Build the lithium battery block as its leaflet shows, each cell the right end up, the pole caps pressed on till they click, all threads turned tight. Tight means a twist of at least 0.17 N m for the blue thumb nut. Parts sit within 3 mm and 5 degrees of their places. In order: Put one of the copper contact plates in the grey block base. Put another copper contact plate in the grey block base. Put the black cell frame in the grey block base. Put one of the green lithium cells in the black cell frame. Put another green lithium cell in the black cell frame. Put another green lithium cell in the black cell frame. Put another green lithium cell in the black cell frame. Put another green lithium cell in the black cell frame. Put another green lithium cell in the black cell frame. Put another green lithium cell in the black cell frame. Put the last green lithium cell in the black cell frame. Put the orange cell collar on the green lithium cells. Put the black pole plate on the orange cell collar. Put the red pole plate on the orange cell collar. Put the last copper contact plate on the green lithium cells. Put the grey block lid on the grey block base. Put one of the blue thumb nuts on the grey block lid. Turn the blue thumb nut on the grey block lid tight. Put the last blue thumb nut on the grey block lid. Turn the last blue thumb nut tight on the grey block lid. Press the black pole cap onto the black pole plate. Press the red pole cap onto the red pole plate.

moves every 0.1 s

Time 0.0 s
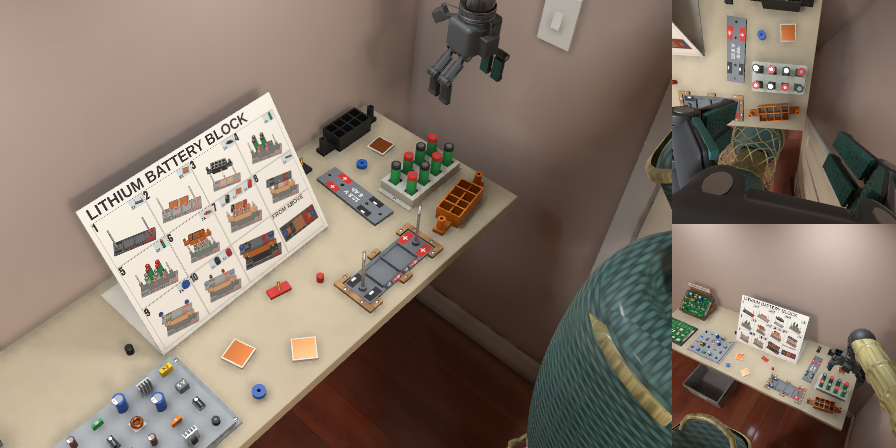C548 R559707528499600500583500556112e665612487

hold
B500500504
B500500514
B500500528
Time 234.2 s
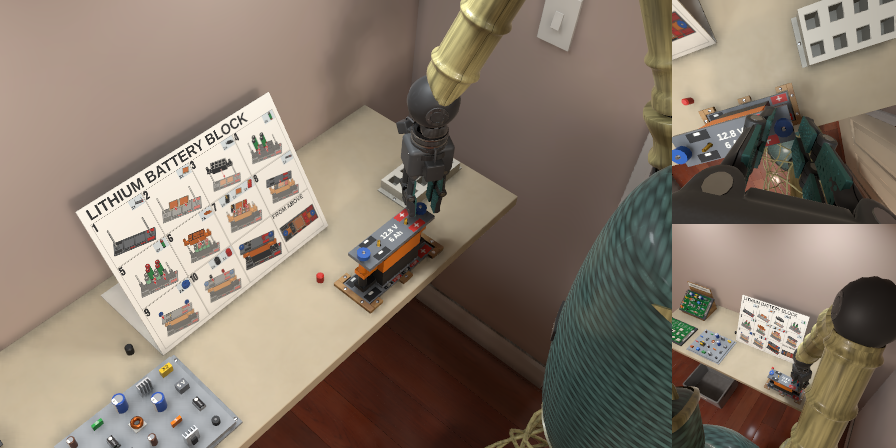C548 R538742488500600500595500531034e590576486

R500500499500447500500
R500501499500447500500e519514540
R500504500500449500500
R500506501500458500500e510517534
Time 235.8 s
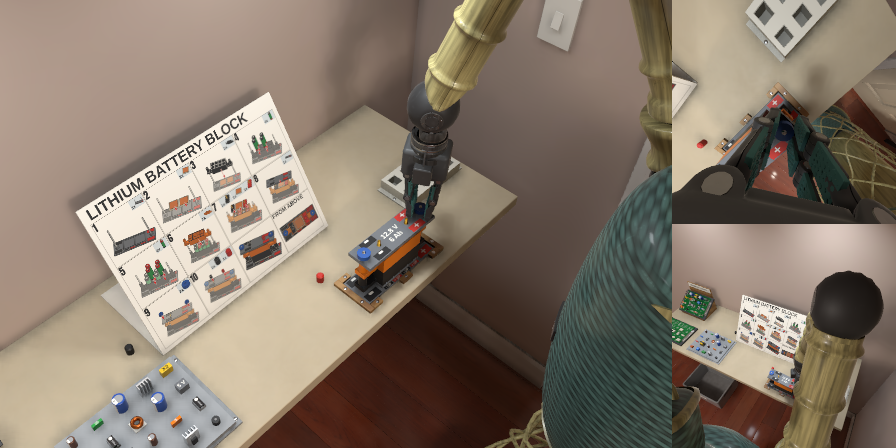C548 R538745488499600500596501473021e584576479

R500499500500555499500
R500499499500554500500
R500499500501554500500
R500499500501554499500e484501470
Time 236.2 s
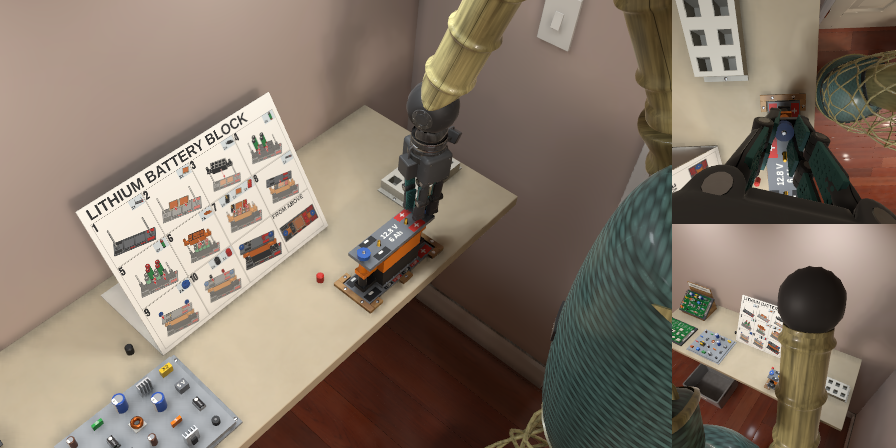C548 R538745488499600499546500411021e577576466

R500499499501555499500
R500499500501555500500
R500499500501552500500
R500499500501543500500
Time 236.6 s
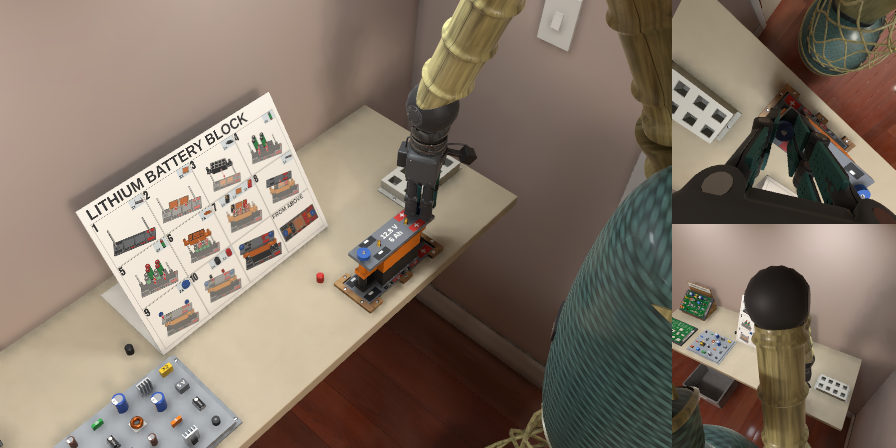C548 R538745488500600500467499405021e571577454

R500499499501530500500e491503480
R500499500501516500500
hold
hold
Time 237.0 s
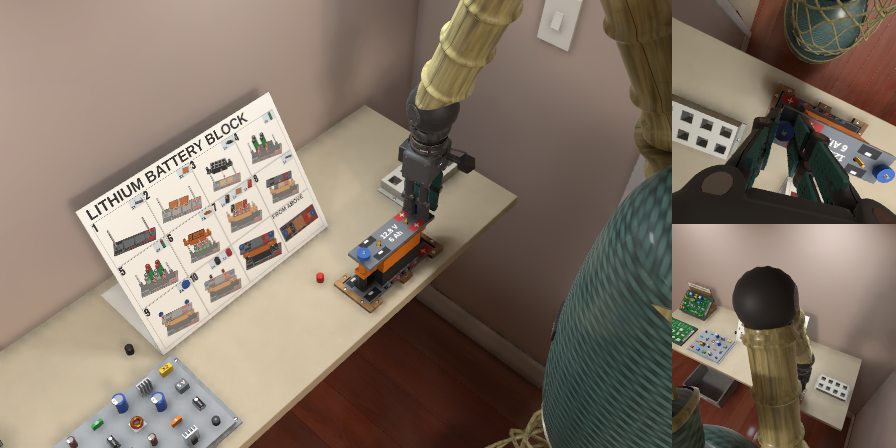C548 R538745488499600500442500419021e569578449

hold
hold
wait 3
R500498500500499500512
R500498499500495500500
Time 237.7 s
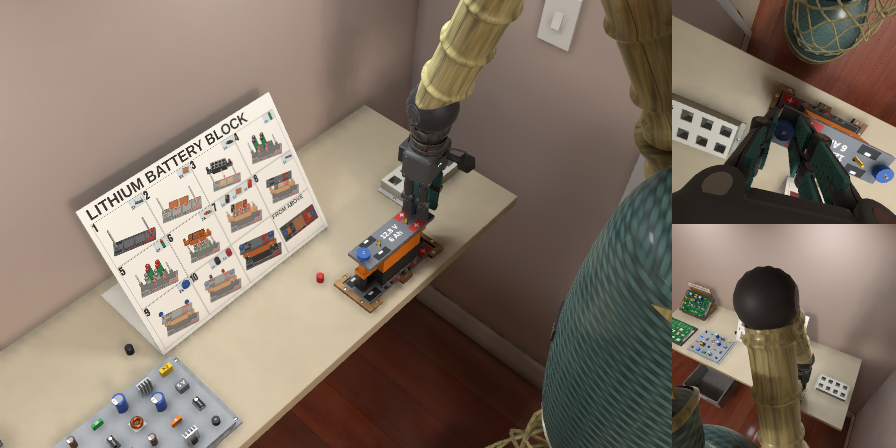C548 R538745488499600500442500418025e569578449

R500495499500476499500
R501493500500456499500
R501493500500446500500
R501496500500443500500e522494532
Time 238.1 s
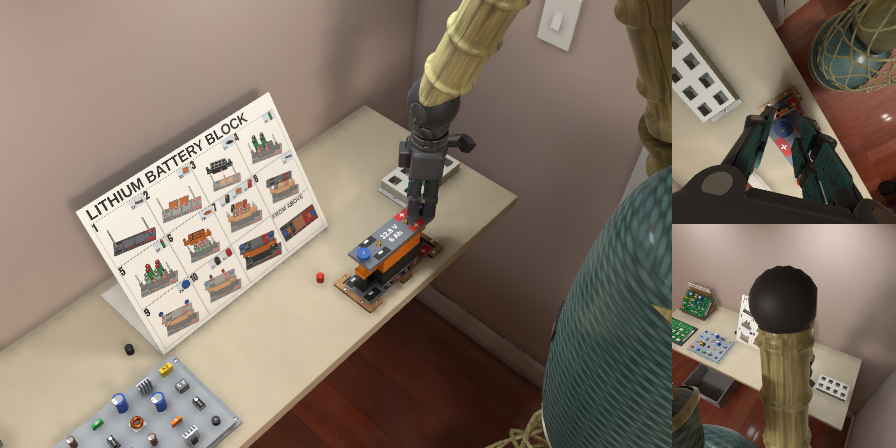C548 R538742488500600500504500400033e575575455

R500498500500443500500
R499499500500443500500
R500499500500443499500
R500500499500444499500e517501533
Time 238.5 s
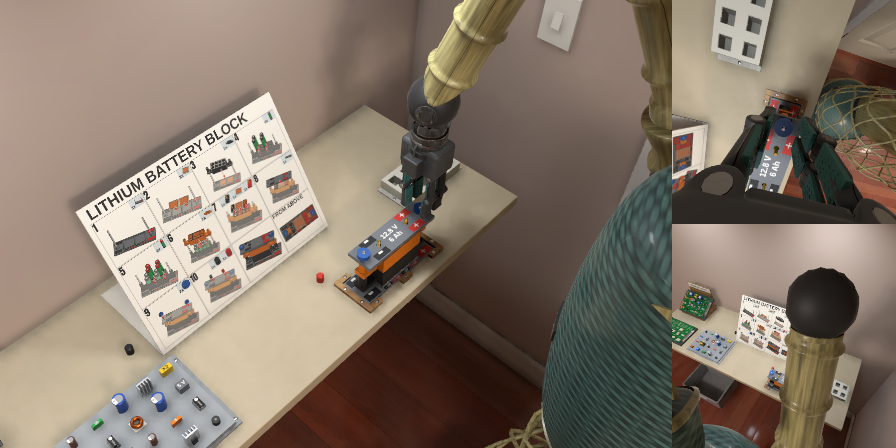C548 R538742488500600501579500438033e582574468

R500500499499443500500
R500500500499443500500
R500500501500443500500
R500500499500444500500
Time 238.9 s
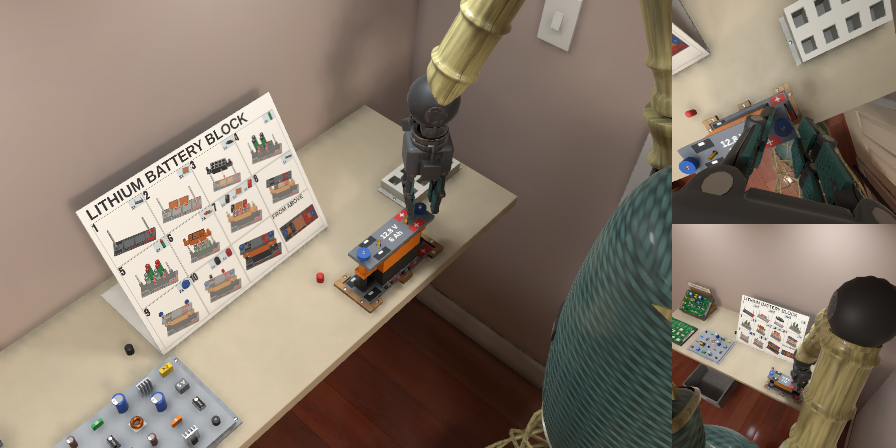C548 R538742488500600500598500519033e590576484

R500500499500444500500e519510539
R500500500500444500500
R500502501500443500500e520517545
R500504500500445500500
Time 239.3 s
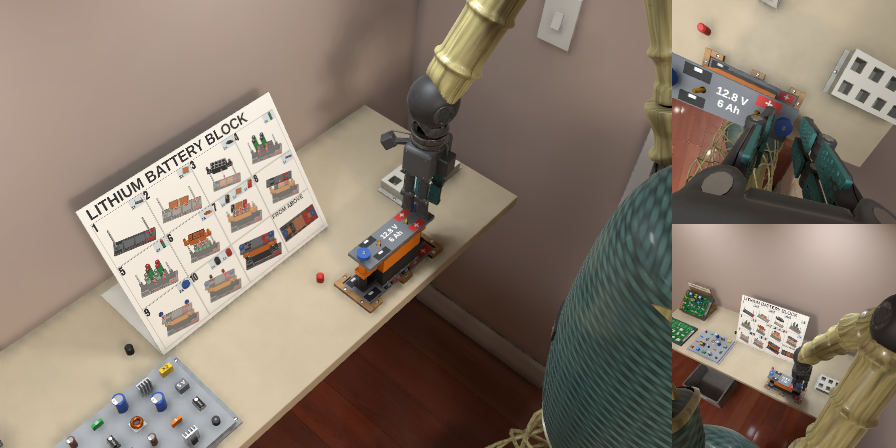C548 R538742489500600500550500587033e598581502

R500506499500455500500e510519537
R500507499500468500479e504515526
R500505499500483500500e500509513
R500502499500499500500e498501500
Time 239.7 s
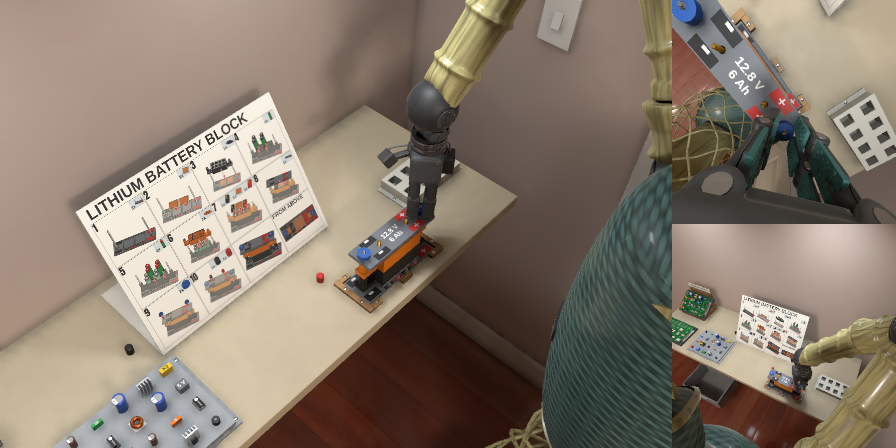C548 R538745488500600500513500599021e601588514

R500500500500519500500e492492484
R500500500500536500500e486486471
R500500499501544500500
R500500499501546500500e481485463
